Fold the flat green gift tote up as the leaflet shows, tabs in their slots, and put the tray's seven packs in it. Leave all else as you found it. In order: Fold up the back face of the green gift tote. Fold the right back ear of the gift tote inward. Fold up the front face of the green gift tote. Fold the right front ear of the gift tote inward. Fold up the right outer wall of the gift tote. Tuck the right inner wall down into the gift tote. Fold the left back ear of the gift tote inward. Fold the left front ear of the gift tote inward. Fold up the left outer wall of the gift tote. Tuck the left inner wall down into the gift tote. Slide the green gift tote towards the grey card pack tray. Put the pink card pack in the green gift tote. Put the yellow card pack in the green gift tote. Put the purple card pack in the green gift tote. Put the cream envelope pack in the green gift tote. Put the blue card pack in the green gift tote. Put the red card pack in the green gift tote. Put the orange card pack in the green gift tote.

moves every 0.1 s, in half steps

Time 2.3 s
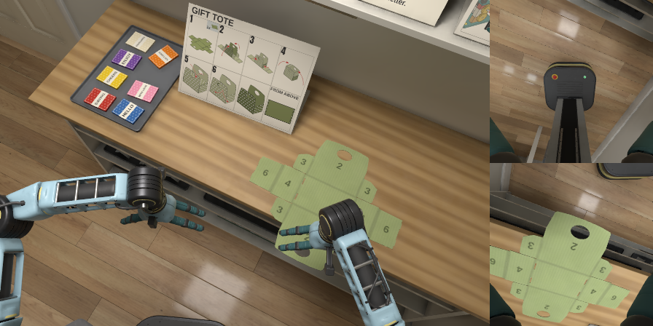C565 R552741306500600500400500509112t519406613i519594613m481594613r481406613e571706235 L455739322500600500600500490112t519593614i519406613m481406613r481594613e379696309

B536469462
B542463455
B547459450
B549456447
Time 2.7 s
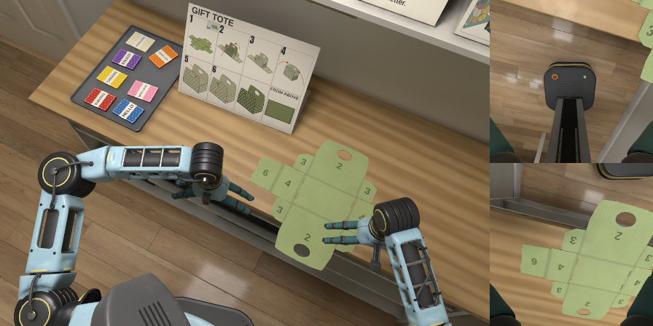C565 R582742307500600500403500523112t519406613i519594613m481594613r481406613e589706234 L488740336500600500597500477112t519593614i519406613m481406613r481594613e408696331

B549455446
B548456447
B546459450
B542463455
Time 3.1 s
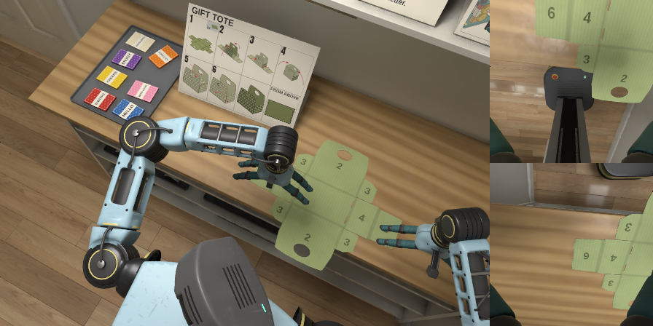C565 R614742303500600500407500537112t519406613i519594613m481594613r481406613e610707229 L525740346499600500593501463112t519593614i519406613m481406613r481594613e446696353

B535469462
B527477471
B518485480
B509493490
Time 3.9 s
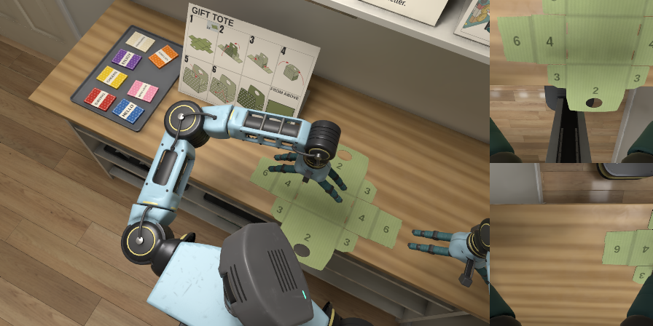C565 R629742298500600500410500544112t519406613i519594613m481594613r481406613e622707225 L544739348500600500590500455112t519593614i519406613m481406613r481594613e470696364

hold
hold
hold
R488500529518506521500t500504503i500496503m500496503r500504503 L484504491503462503500
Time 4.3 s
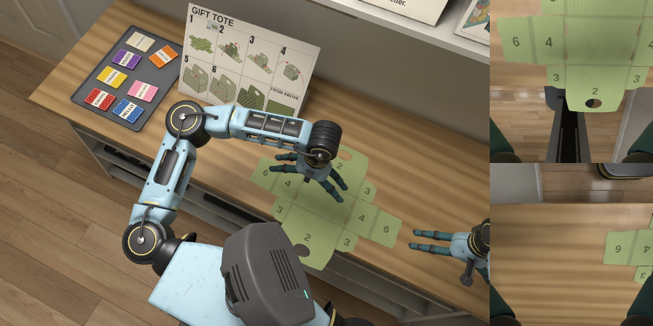C565 R629742299499600500410499544112t519406613i519594613m481594613r481406613e622707225 L544740348500600500590500456112t519593614i519406613m481406613r481594613e470696364

R480504562537514543500t500503502 L473512485506426505500
R476506585551520560500t500510508i500485511m500485511r500515511 L465516480508398507500
R474506594555522567500t500506504i500491505m500491505r500509505 L462518480509390508500
R472506595558522567500t500505503i500490505m500490505r500510505 L459516480509386508500
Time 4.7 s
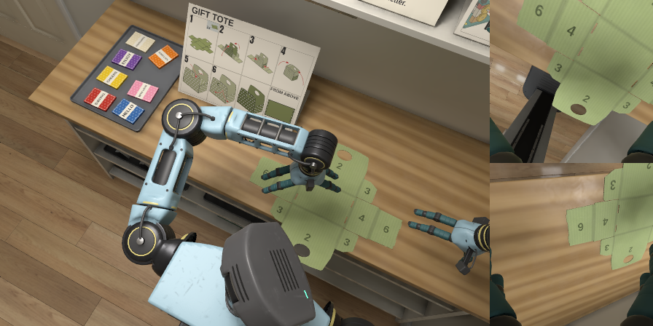C565 R624743313468590528423458547112t519415620i519583621m481583621r481417621e622707225 L539742345495600503599505512112t519593614i519406613m481406613r481594613e468695364

R472506595558522567500t500508504i500492504m500492504r500508504 L459518480510386506500
R472508595558522567500t500501500i500499500m500499500r500501500 L460518479513386506500
R473508591557522566500t500510506i500486507m500486507r500514507 L462518480513392506500
R482506569544518549500t500506504i500495503m500495503r500505503 L471512485512418505500
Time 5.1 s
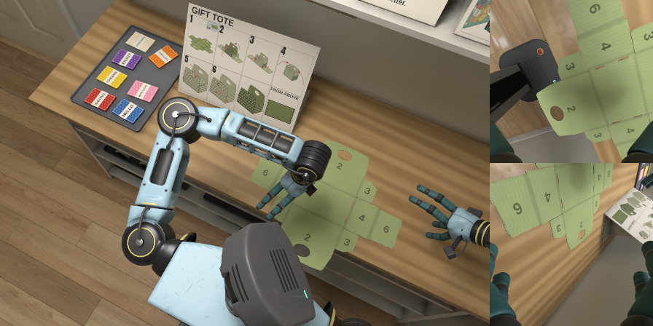C565 R619744330443559557452419535112t519422624i519575625m481575625r481425625e623709227 L533746342489599505571504571112t519593614i519406613m481406613r481594613e466693364

R490504545530514532500i500496503m500496503r500504503 L479508490506446502500
R493502526520510520500t500505503i500499502m500499502r500501502 L487504494504468501500
R491500519514508515500t500505503i500498502m500498502r500502502 L490504494503476500500
R491500519512506513500t500507503i500490504m500490504r500510504 L491504495504478501500
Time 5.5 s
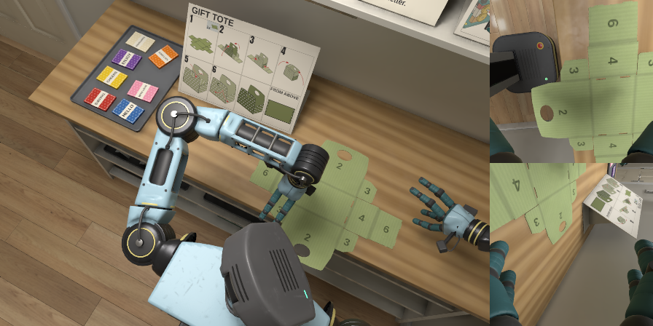C565 R618745336440544567465410527112t519429628i519572628m481572628r481428628e623709228 L531747341487599506554502584112t519593614i519406613m481406613r481594613e466692364

R490500518512504513500t500519506i500471508m500471508r500529508e505508510 L491504495503478503500
R491502519512504513500t500504501i500492503m500492503r500508503e502510510 L490502496503478503500e500490497
R490502518511504512500t500497500i500504499m500504499r500496499e502518510 L490502496503478500500e500490497
R489502519511504512500t500490497i500515495m500515495r500485495e502524510 L491502495503478500500e498490499
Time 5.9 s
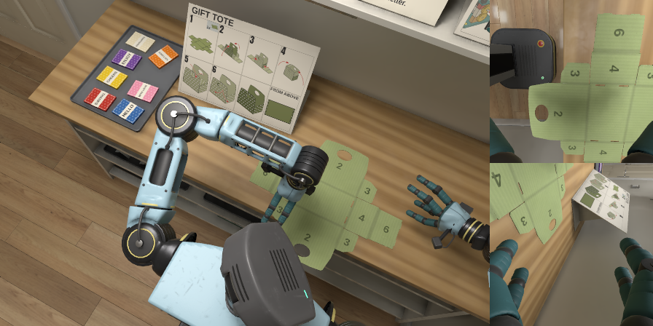C565 R617745339438535571472406522112t519434630i519562632m481562632r481438632e623711230 L529747340485599506542501591112t519593614i519406613m481406613r481594613e465690363

R490502518512504513500t500498501i500506499m500506499r500493499e501532508 L491504495503478500500
R490502521512504513500t500502501i500501500m500501500r500499500e499538510 L490506496504476501500
R492502522514506515500e499544510 L488510495504476501500
R492502522514506517500e495562509 L487512494504474501500
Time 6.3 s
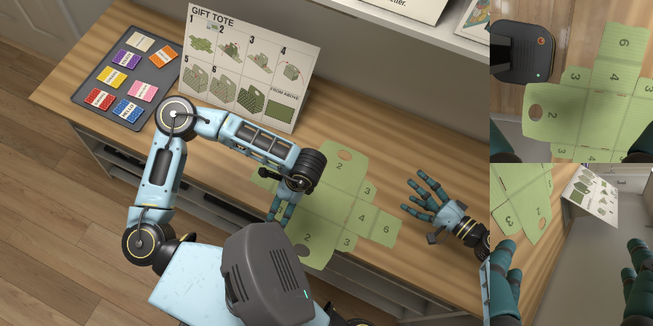C565 R615745343437525574481403516112t519434631i519566631m481566631r481434631e624717231 L528749340484599506529499596112t519593614i519406613m481406613r481594613e465690363

R493502520514508517500e493562508 L487512494506472500500
R493502520514508517500e491564508 L487512494506472500500
R492500522515508516500e491556511 L488512492506472500500
R490502523515506516500e490554515 L488512492504474501500
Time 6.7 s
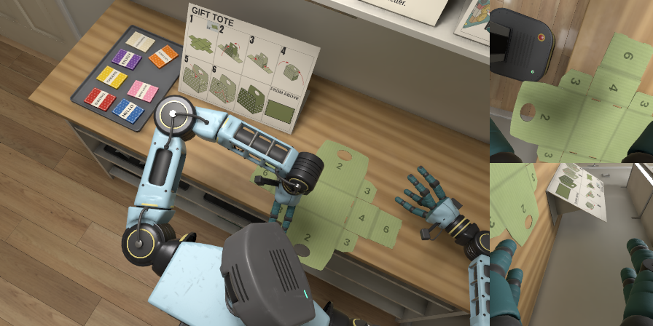C565 R614745347439512578491401508112t519434631i519566631m481566631r481434631e622727233 L526751339483598507512495599112t519593614i519406613m481406613r481594613e464690363

R492502522515506516500e490550518 L487514494507470501500
R494502516511504512500e491538513 L479530490511448502500
L471550485518420500500
L465564480521400500500
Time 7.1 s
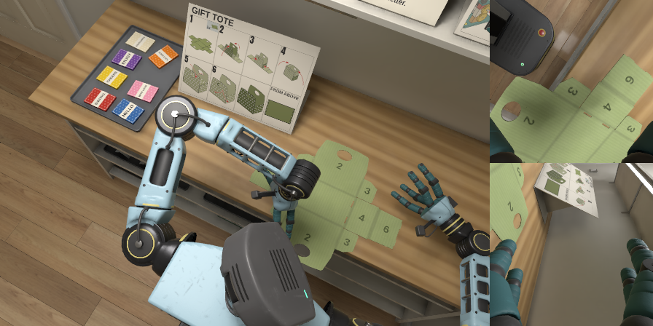C565 R614746350440504580498400503112t519434631i519566631m481566631r481434631e621733234 L523757337480598508478488597112t519593614i519406613m481406613r481594613e465689363

L463570478524396500500
L467576477517422499500
L473580476510454501500
L482560481
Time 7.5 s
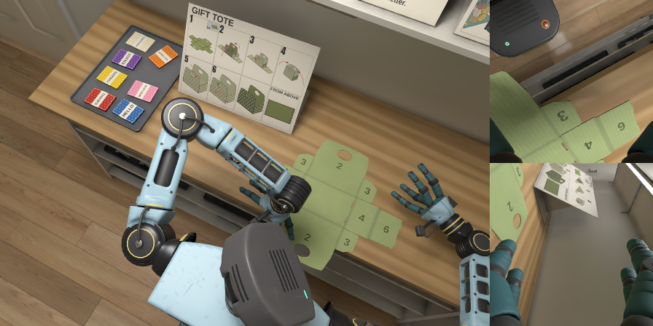C565 R614746350440504580498400503112t519434631i519566631m481566631r481434631e621733234 L518770333476597508440479577112t519593614i519406613m481406613r481594613e467692363

hold
hold
L497500497
hold
L498500499
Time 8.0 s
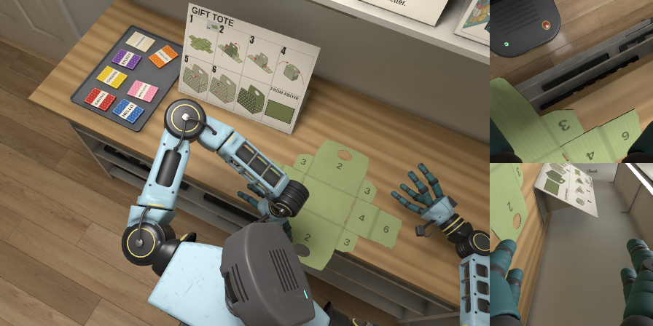C565 R614746350440504580498400503112t519434631i519566631m481566631r481434631e621733234 L517772332476597508440479577112t519593614i519406613m481406613r481594613e468694364

hold
hold
R494496498
hold
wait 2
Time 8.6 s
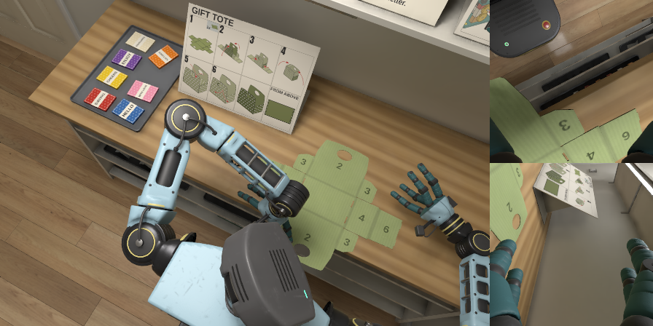C565 R613745350440504580498400503112t519434631i519566631m481566631r481434631e621733234 L517772332476597508440479577112t519593614i519406613m481406613r481594613e468694364

R493516542500496500500e489546552 L497498500
R489534583500492500500e477580602 L499500502
R483552607500488500500e462592637 L497520503
R481562603499488502500e459568635 L497542503
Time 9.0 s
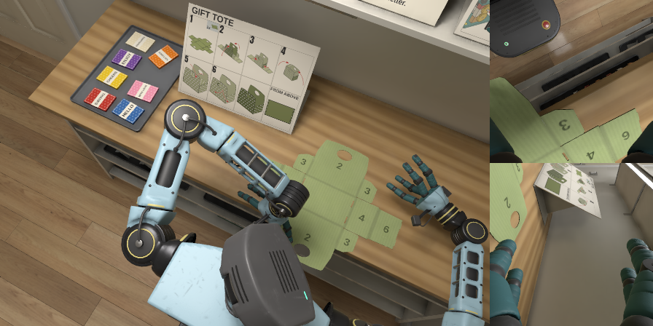C565 R613750360436503577498400502112t519434631i519566631m481566631r481434631e618743247 L517773332476597508440479577112t519593614i519406613m481406613r481594613e468694364

R477570581498490499500 L497548500
R478570558498492499500 L497542497
R484550531 L497534497
R491526513 L497532497
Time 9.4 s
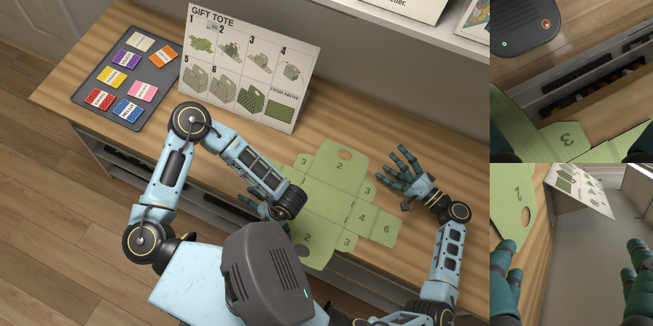C565 R610761372432503573498400502112t519434631i519566631m481566631r481434631e612749264 L517781333476597508440479577112t519593614i519406613m481405613r481594613e470698364

R495508503 L498522499
R493500502
R471498517
R447498533
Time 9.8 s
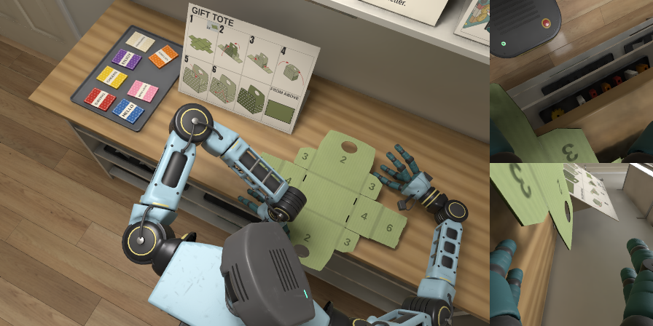C565 R608762373432503573498400503112t519434631i519566631m481566631r481434631e611750264 L517784333476597508440479577112t519593614i519406613m481405613r481594613e470699364

R428498546
R424498548 L497496500
R444498533 L499472504
L502448510
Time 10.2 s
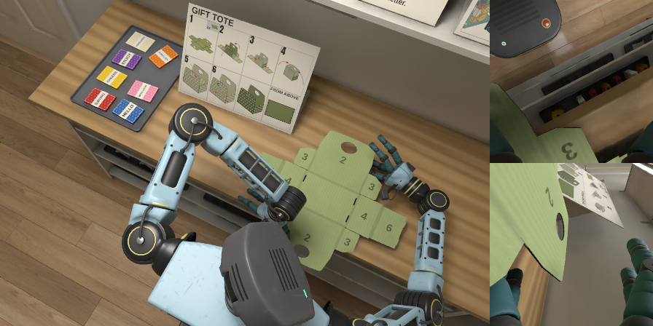C565 R597763381432504573498400503112t519434631i519566631m481566631r481434631e608752268 L517782333476597508440479577112t519593614i519406613m481405612r481594613e470699364

L508434521500496497500
L518438534499488492500
L534460564499468480500
L547486595497448470500
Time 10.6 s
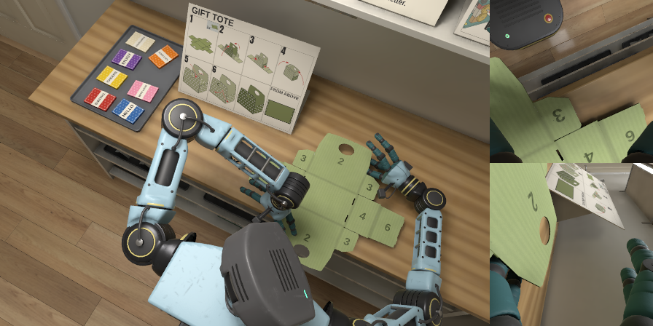C565 R596762381432503573498400503112t519434631i519566631m481566631r481434631e608752269 L521772338480598506434482573112t519593614i519406613m481405612r481594613e465694365

L553510610496440465500
L551526606498444466500
L540540582501462477500
L526552555502480491500
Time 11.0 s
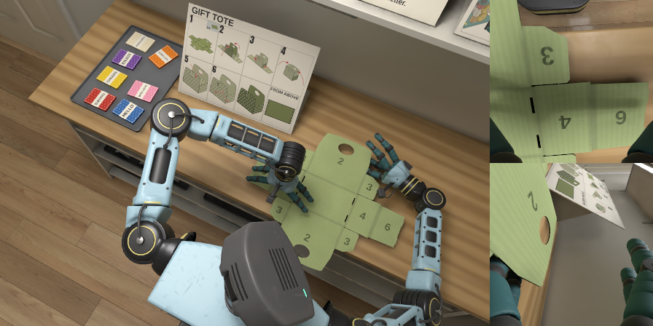C565 R596762381432504573498400503112t519434631i519566631m481566631r481434631e608752268 L530776356497600500412498548112t519593614i519406613m481405613r481594613e459699367

L513554527e520524502
L505548510e518516500
L500540503
L497534500
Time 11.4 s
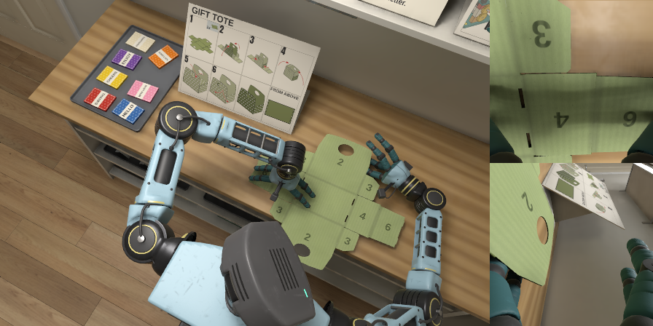C565 R596762381432504573498400503112t519434631i519566631m481566631r481434631e608752269 L532784359498600500411498546112t519593614i519406613m481405612r481594613e461703367

L498526499
hold
Rt500501501 Lt500501499m500502502
L497512497t500501499
Lm500503502
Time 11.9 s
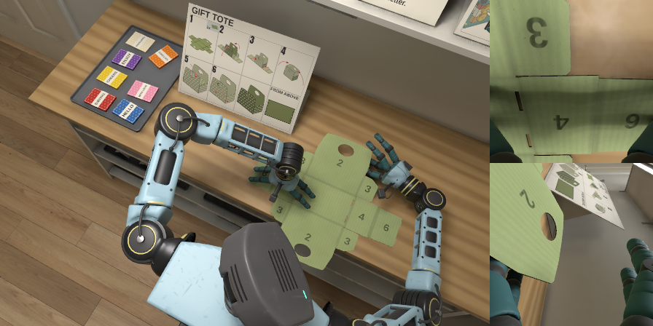C565 R596762381432503573498400503112t519433631i519566631m481566631r481434631e608752269 L532786360499600500411499546112t519594613i519405612m481404612r481595612e461704367

Li500502502m500503503
R495480503500498500500t500502501 Lt500501499r500499501
R485446508500496500500e513480506
R476418497500488500500e523470501 Lm500503503
R467404471500478500500 Li500503502m500504503
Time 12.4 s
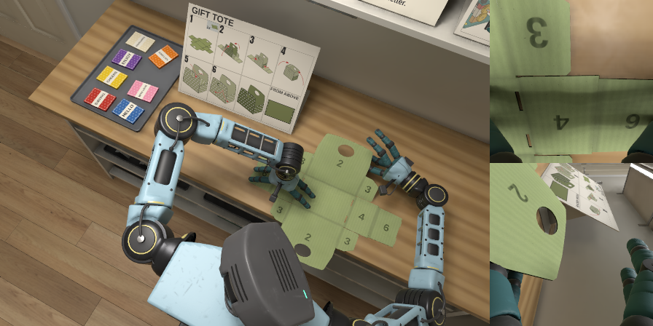C565 R594756381430503572497400502112t519434631i519566631m481566631r481434631e609750269 L532786360499600500411499545112t519594613i519404612m481404611r481595612e461704367

R462410440500468500500 L497512497i500503503r500498502
R458424418500462500500 Lm500504503
R452444403500458500500t500501500 L496514499
R449468394500460500500e520488456
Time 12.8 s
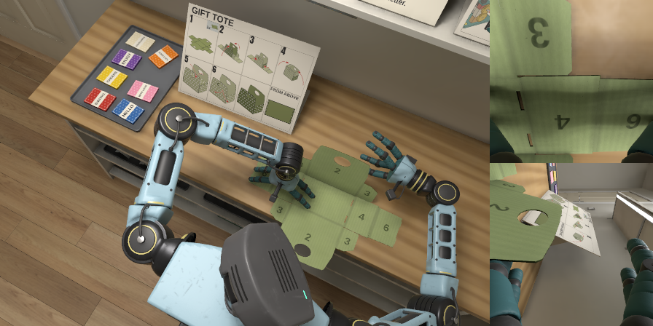C565 R587742369418504557497400502112t519435632i519566631m481566631r481434631e614746264 L532786359500600500411500546112t519595612i519405612m481406613r481595612e461704367

R446494392500466500500e517494438 Lr500497502
R447516390e511502417
R454526409500488503500e503510423 Li500503502r500497502
R471520442t500499499e498510451
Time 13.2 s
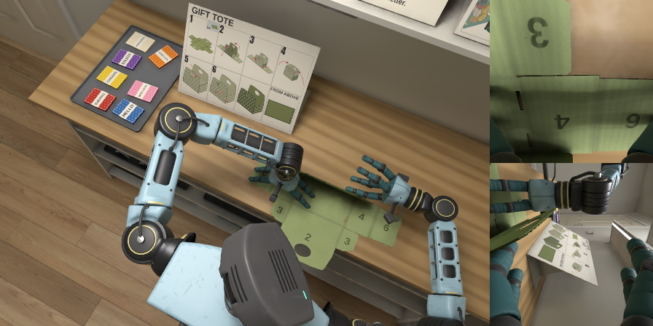C565 R578743351411504545497400502112t518435632i519566631m481566631r481434631e617745251 L532786359500600500411500546112t519595613i519405612m481406613r481594613e461704367

R508510467e497508476 L496514499502500504500
R553504467e500500482
R590504461t500498500e498504485 Lm500502501r500499500
R607506463500502500500e499500489 Lm500501501r500499500
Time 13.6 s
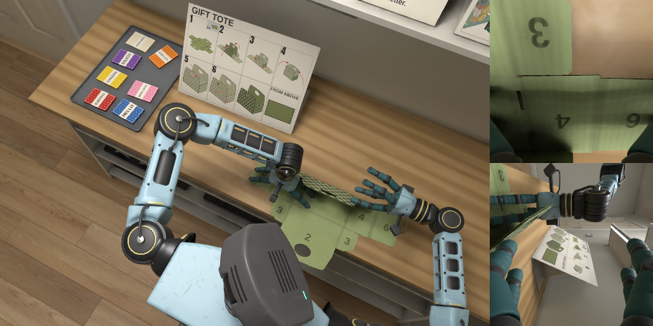C565 R585744345410503544497400501112t518435631i519566631m481566631r481434631e616746246 L532785359500600501411500546112t519595613i519406613m481406613r481593614e461704367

R607518493498510499500 Li500501501r500501500
R602534539498522499500
R593550576500532500500
R584558595500540500500t500501500
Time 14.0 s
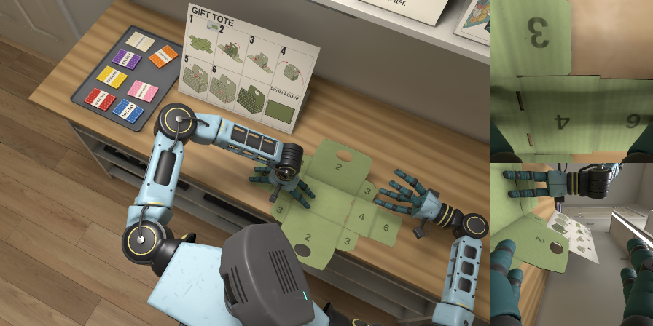C565 R603749348415503553497400502112t518433631i519566631m481566631r481434631e615747251 L532786359500600501411500546112t519595612i519405612m481405612r481595612e461704367

R550560589500534500500
R500556569498524499500 Lt500500501r500499501
R460546531498508499500
R444528485500496497500e495514472 Lr500498501
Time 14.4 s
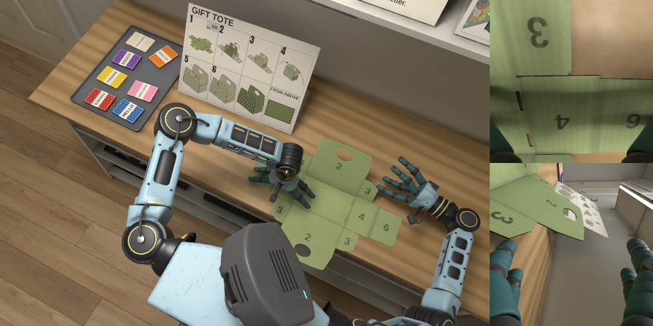C565 R607758360423503564498400502112t518434631i519566631m481566631r481434631e612751258 L532786360500600500411500546112t519595612i519405612m481405612r481595612e461704367

R443514447500486497500e505506449
R445504423498480499500e509498438 Li500503502
R442500423500474500500e507496450 Lt500498501
R439496436500464500500 Lm500503503r500499500
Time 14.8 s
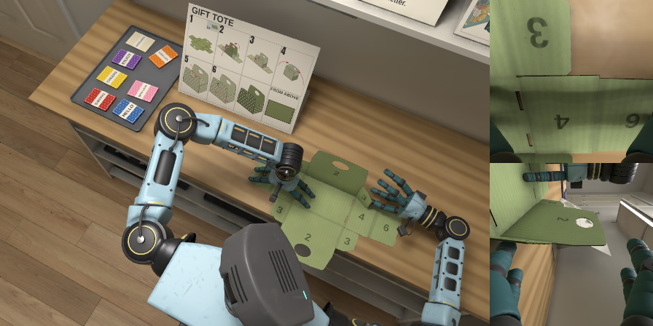C565 R597760350418504557497400502112t518434631i519566631m481566631r481434631e613751249 L532786360500600501411499546112t519595612i519406613m481405612r481594613e461704367

R432496462500466500500t501500500
R427496492499476502500 Li500502502
R437498508 Lr500501498
R460500513 Lt500501498m500504503
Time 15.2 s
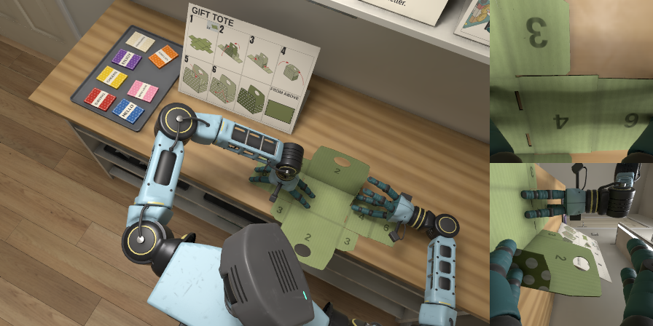C565 R586759346410504544497400502112t519434631i519566631m481566631r481434631e612752249 L532785360499600501411498545112t519592614i519405612m481404611r481592615e461703367

R482500505 Lt500502498
Lm500505504r500503496
Lt500504497i500504504
Lt500503497i500504504r500504496
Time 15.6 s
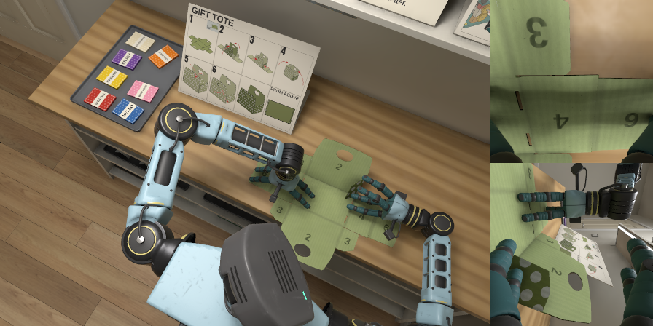C565 R584759346410504543497400502112t519434631i519566631m481566631r481434631e612753249 L532785360499600501411499546112t519594613i519405612m481405613r481592615e461703367

Li500505504m500504503r500505495
Lt500499500
R499500502r500500501 Lr500504495
R500502503 Lt500501499
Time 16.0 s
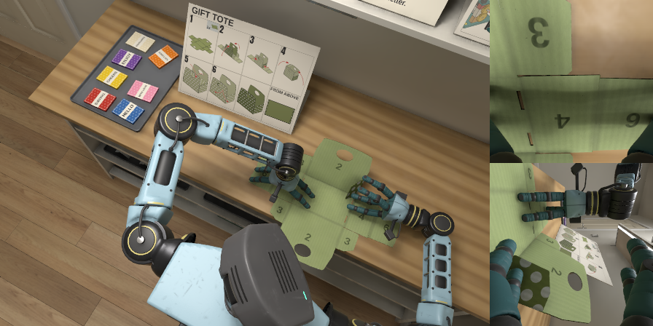C565 R584759346410503543497400502112t519434631i519566631m481566631r481434631e612753249 L532785359500600501411499546112t519593614i519406613m481406613r481593614e461703367

Lt500502498r500505495
hold
Lt500502498i500503502m500502502r500506494
Rr500500499
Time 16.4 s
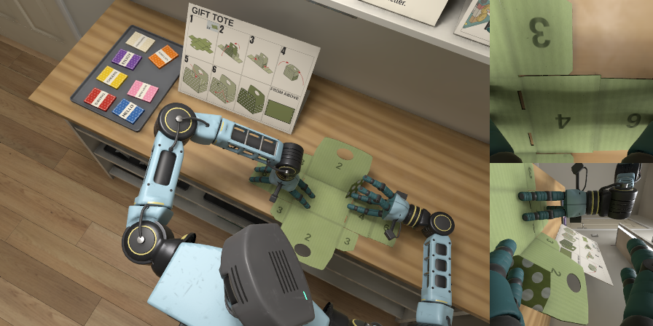C565 R584760347410503543497400502112t519434631i519566631m481566631r481434632e612753250 L532785359500600500411500546112t519594613i519407614m481406613r481595612e461704367

Li500502502
R500498497 Lm500502502r500503497
R517496472r500499499 Li500502501r500499500
R534494442 Lr500497502
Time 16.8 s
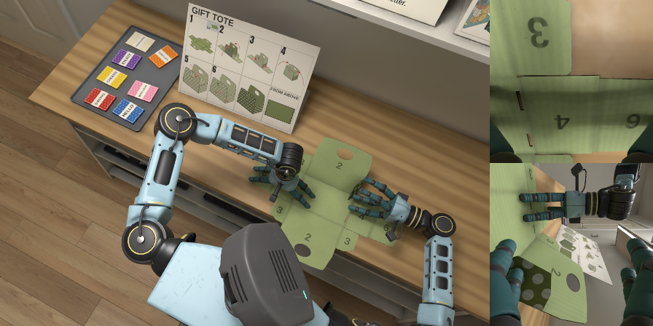C565 R586760344410504544497400502112t519434631i519566631m481566631r481434631e612753249 L532786359500600500411500545112t519594613i519406613m481405612r481596612e461704367

R525494410 Lt500502498i500503502
R501494392e495490400 L496510499r500501500
R468496379e476498381 L497494500r500501499
R448498372e460500372 L498476506
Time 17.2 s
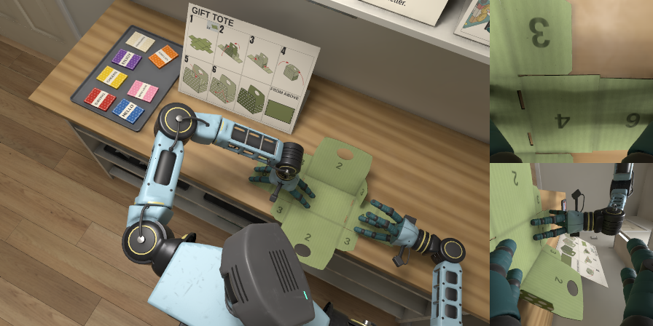C565 R586759326410504544497400502112t519434631i519566631m481566631r481434631e612750232 L532785360499600500411499545112t519595612i519408614m481406613r481595612e461704367

R437500365 L506470524t500501499i500501501
R433502364 L515474540503498503500t500499500i500498499m500500499
R436510372 L522488551502496501500i500496497m500498498
R445524390502496501500 L522500551502496501500
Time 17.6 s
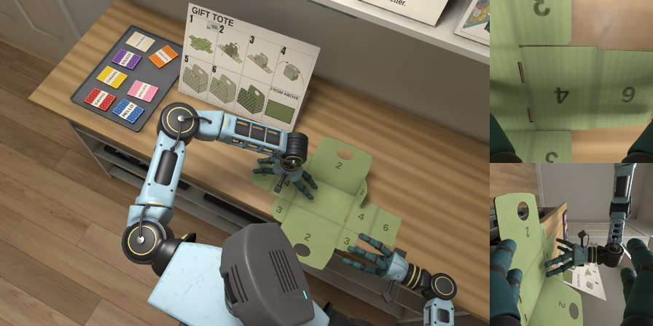C565 R575760304411504545497400502112t519434631i519566631m481566631r481434631e603747210 L535781366498600501410498544112t519590616i519406614m481408614r481594613e462703367

R460550425e450498448 L514514536
R467570458e472508481 L507524517t500505496
R458566493e489516504 L500532506
R440546517e494522513 L499532502
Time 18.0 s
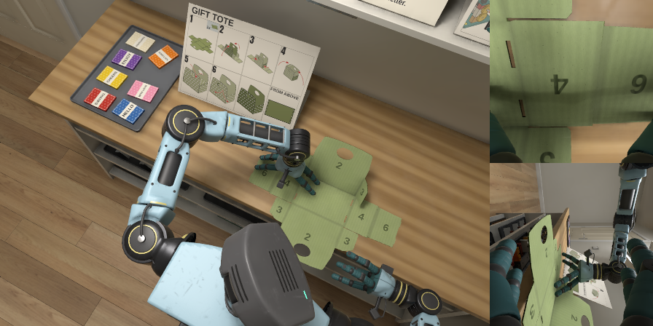C565 R569770298410503544498400501112t519434631i519566631m481566631r481434631e596748203 L537785370498600501410497544112t519594613i519405612m481405612r481594613e465705366

R417522534e495524517 L498522499
R412500540e498522517
R437460535e506506511 Li500502502
R471420527e517488505 Li500503502
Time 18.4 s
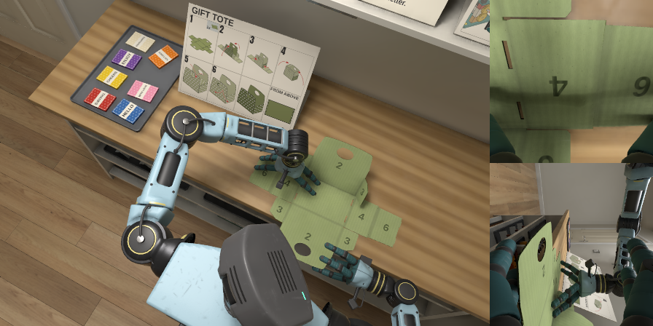C565 R556769304410503543497400501112t519434631i519566631m481566631r481433630e595752206 L537786370499600501410499544112t519595613i519404611m481404612r481594613e465706367

R499394528r500501501e529478507 Lm500502502
R514388536r500501501e538480520 Li500504502r500501499
R523394552e550486543 Li500503502m500502502
R531406567r500502501
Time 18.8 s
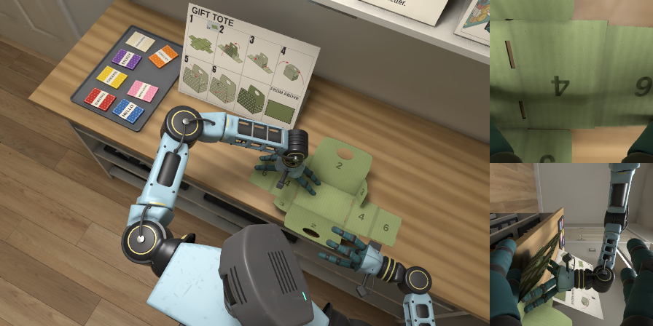C565 R559750311410504543496400502112t519434631i519566631m481566631r481432630e602748210 L537786370500600500410500544112t519595612i519406613m481405612r481595612e465706367

R538424584r500503501 Lt500499501m500502502
R545442595
R548464603r500503501
R551484609r500502501 Lm500502502
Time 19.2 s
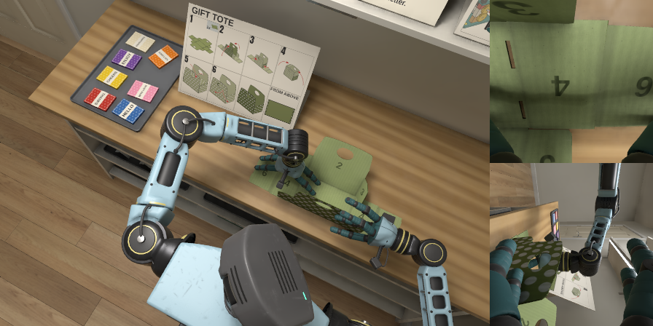C565 R567741326409503542497400502112t519434631i519566631m481566631r481434631e611749225 L537786370500600500410500544112t519595612i519406613m481405612r481595612e464706367

R551508609
R546524602e501526602 Lt500498502r500499501
R530526572 Li500501500
R514516539 Lm500503502
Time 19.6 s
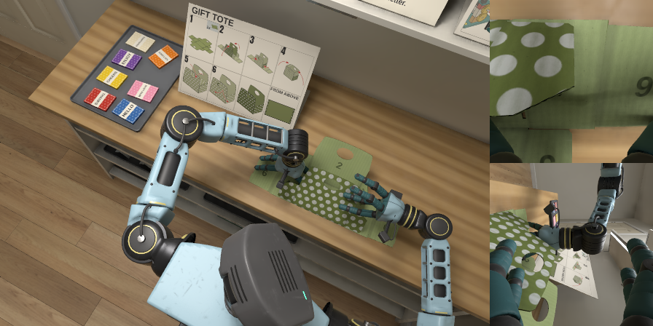C565 R574744342409503542498400501112t519434631i519566631m481566631r481436632e612753243 L537786370500600500410500544112t519595612i519406613m481405612r481595612e464706367

Rr500499500
Lt500497502
R499502502 Lt500497503
Rr500498499 Lm500501501r500498502
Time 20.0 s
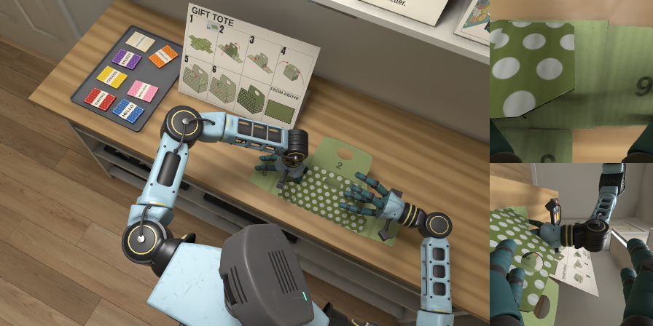C565 R574744342410503543497400502112t519434631i519566631m481566631r481436632e611753244 L537785370500600500410500544112t519595612i519407614m481407613r481595612e464706367

Rr500497499 Li500500499
Li500499499
R518500492r500496498 Lm500501501r500497502
R556500475
R586502453r500495498 Lt500497502r500497502
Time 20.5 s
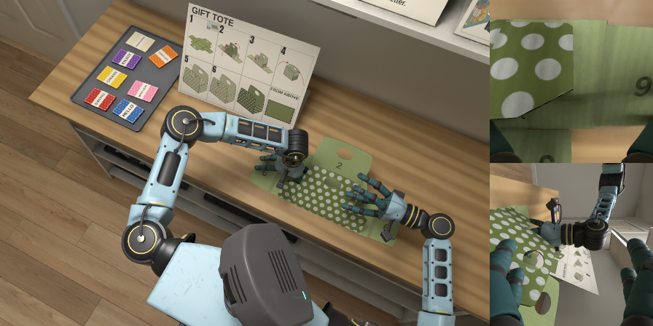C565 R577744341410503543497400502112t519434631i519566631m481566631r481436632e612753243 L537786370499600500410499544112t519594613i519405612m481405612r481594613e465706367

R595508437500500497500e516470458 L496514499r500499501
R568518419498500493500r500495498e510470434
R526534395495500488500r500499499e492476406 Lm500503503
R488548378492498485500r500502500 Li500502501m500504503
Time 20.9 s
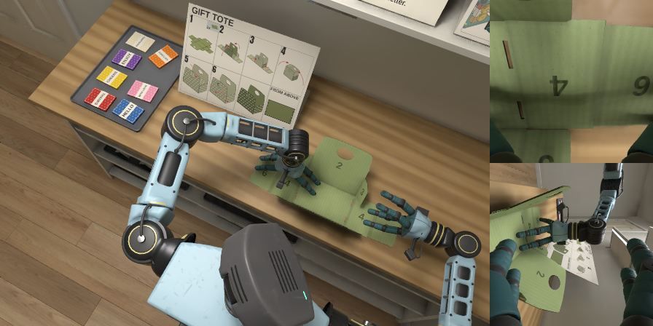C565 R590747328411506544494400503112t519434631i519566631m481566631r481431630e613748232 L537786370499600501410499544112t519592614i519404612m481404611r481594613e465706367

R464556371490498481500 Lt500500499
R450556403490496484500r500502501 Lt500501499
R438552456 Li500501501r500500501
R447542515 Lt500502498
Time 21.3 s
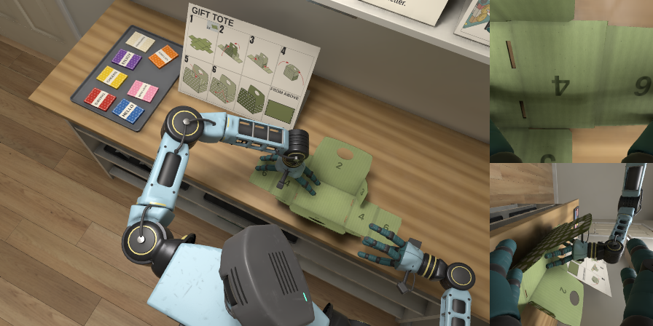C565 R583757311412517544485401507112t519434631i519566631m481566631r481434631e607745215 L537785370500600501410499544112t518593614i519406613m481406613r481594613e465706367

R475526556
R507512580 Lt500502498
R527504590 Lr500499500
R526498595 Li500501501r500499500
